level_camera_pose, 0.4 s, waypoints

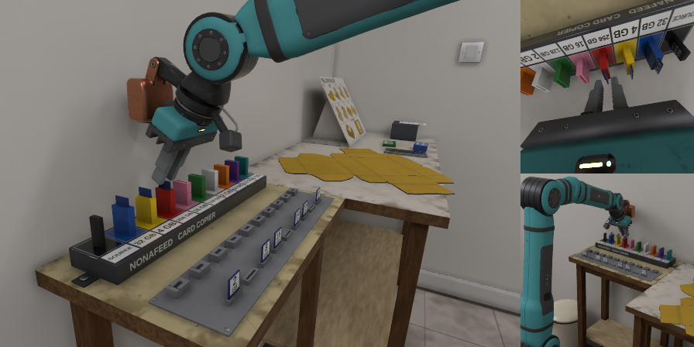R -151 159 512, -45 86 22, -44 0 -90, 16. Camera 258, 1 29 96, 100 -4 0
R462540378455586522456500410016

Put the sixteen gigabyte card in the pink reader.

R467534376462587533435500424016
